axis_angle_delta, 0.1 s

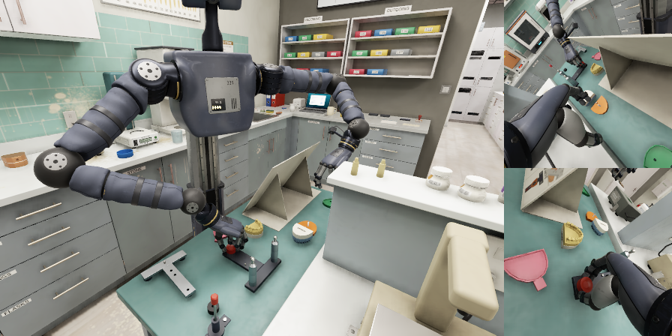R 334 -101 32, 2 1 -100, 32 95 1, 25, tips 15 25 124, 24 64 125, 6 64 126, -10 42 56, -22 42 52. L 359 300 171, 0 0 -100, 7 100 0, 71, tips 15 -4 125, 24 -89 126, 6 -89 126, -10 -40 66, -21 -39 59. Base. Camera 867 -377 566, -77 51 -39, 55 84 1

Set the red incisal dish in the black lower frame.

right position: 0.0 0.0 -0.4; gripper: 1.0; thumb: 0.1 0.4 -0.1; index: 0.0 -0.2 -0.1; middle: 0.0 -0.2 -0.1; ring: 0.0 0.0 0.0; little: 0.1 -0.1 0.1
left position: 0.0 0.0 0.0; gripper: 7.0; thumb: 0.0 0.0 0.0; index: 0.0 0.0 0.0; middle: 0.0 0.0 0.0; ring: 0.0 0.0 0.0; little: 0.0 0.0 0.0
